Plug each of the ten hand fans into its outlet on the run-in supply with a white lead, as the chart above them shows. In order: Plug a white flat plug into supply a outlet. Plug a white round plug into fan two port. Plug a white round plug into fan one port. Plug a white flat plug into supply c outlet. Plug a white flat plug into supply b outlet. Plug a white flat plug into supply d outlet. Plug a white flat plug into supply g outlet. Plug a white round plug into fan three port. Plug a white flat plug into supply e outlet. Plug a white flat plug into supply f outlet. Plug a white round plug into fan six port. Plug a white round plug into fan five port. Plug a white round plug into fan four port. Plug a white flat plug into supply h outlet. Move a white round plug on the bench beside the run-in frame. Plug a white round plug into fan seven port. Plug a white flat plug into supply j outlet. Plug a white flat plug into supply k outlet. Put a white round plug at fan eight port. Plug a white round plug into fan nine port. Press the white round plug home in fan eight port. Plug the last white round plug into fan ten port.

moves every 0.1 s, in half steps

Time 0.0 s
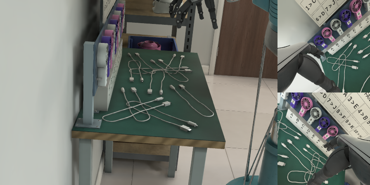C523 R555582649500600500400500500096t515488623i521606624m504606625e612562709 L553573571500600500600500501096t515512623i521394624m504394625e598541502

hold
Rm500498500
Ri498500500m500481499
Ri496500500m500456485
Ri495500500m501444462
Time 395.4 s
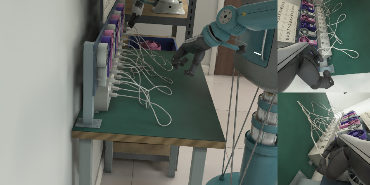C523 R498619735463593501496500400000t518537604i519554606m506544572e574557727 L538601531457587476548499412018t517476606i517430608m507456575e620534477

Rt501513494i502488494m500500497
Rt501509496i502491496m500500497
R498498502t500505498i500495498m500500497
R496496501t500502499i500497499m500500497
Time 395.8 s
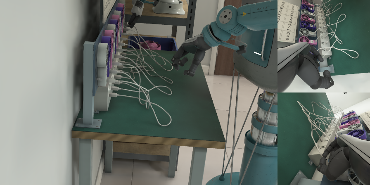C523 R499619735463593501496500400000t518538605i519553607m506544569e573557727 L538601531457587476548499412018t517476606i517430608m507456575e620534477

R493494503t500502499m500500497
R489496502t500502500i501497499m500500497
R485498501t499502500m500500497
R482498500t499501500i500498499m500501498
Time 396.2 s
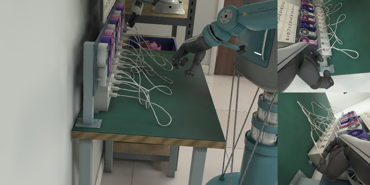C523 R498619735463593501496500400000t519538605i520554607m506544565e572557726 L538601531457587476548499412018t517476606i517430608m507456575e620534477

R480498500i500499500m500501500
R484500499t499500501m500500502
Ri500499500m500499504
Rm500499504
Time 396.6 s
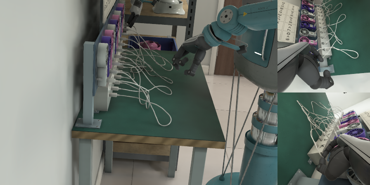C523 R497619736464593501496500400000t519538605i520554607m506544567e569558724 L538601531457587476548499412018t517476606i517430608m507456575e620534477

Rm500500503
Rt498499501m500500503
Ri499500501
Rt498498501i499501501m500500502
R488498497t498494501i499507501m500500502
R490498498t498491501i498513501m500500502
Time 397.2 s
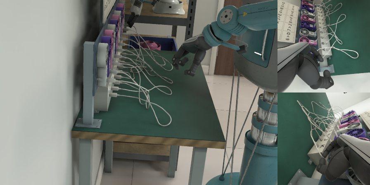C523 R497619736463593502496500400000t518536606i519555606m506543571e570558724 L538601531457587476548499412018t517476606i517430608m507456575e620534477

R494498499t499489501i498515501m500500502
R498498498t500491502i497515502m500500502
Rt500495500i499507500
R506494501i500501500
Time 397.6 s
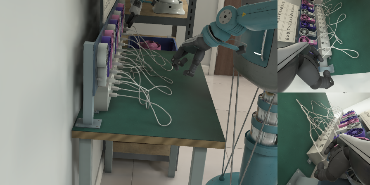C523 R496619735463593501496500400017t517525607i517571608m506543574e570558725 L538601531457587476548499412018t517476606i517430608m507456575e620534477

R506486501i500499500
R508476500
R511468496
R514462485500500502500t499494500i499506500
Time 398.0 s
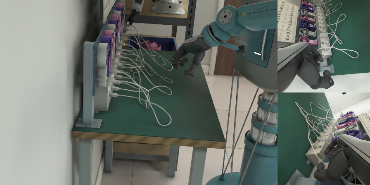C523 R498615735463593502496500400017t517524606i517570607m506543574e575554728 L538601531457587476548499412018t517476606i517430608m507456575e620534477

R518464465t498489504i498511504
R522466445499500504500t498487508i498513508
R525468434499500506500i499509508
R528468428499500506500
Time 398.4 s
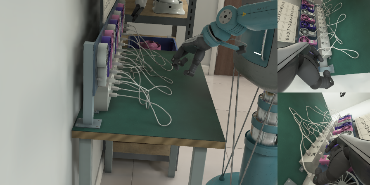C523 R503606725460592502496500400036t515512613i515583615m506543574e586543735 L538601531457587476548499412018t517476606i517430608m507456575e620534477

R534470428499500506500t499497502
R543470434498498508500t500499501e549446511
R554470440500498508500
R563470444500500508500
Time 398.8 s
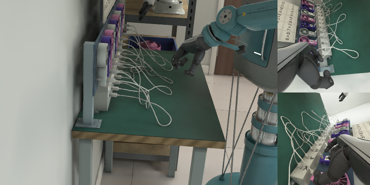C523 R511600711455589502496501400039t515510615i515584616m506543574e597531737 L538601531457587476548499412018t517476606i517430608m507456575e620534477

R567470445498500508500
R558474451498498508500
R543480464
R525488479500500502500
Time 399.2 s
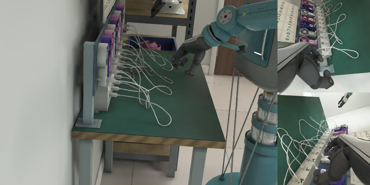C523 R523594701451587502496500400039t515510615i515584616m506543574e608520736 L538601531457587476548499412018t517476606i517430608m507456575e620534477

R510496492
R502500498
hold
hold
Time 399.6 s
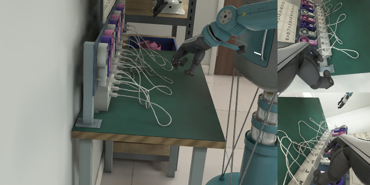C523 R525594700450587502495500400039t515510615i515584616m506543574e609519736 L538601531457587476548499412018t517476606i517430608m507456575e620534477

hold
hold
hold
hold
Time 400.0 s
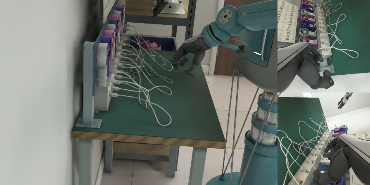C523 R525594700451587502496500400039t515510615i515584616m506543574e609519736 L538601531457587476548499412018t517476606i517430608m507456575e620534477

hold
hold
hold
hold
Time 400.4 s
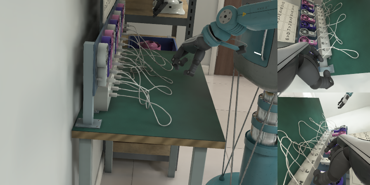C523 R525594700450587502496500400039t515510615i515584616m506543574e609519736 L538601531457587476548499412018t517476606i517430608m507456575e620534477

done
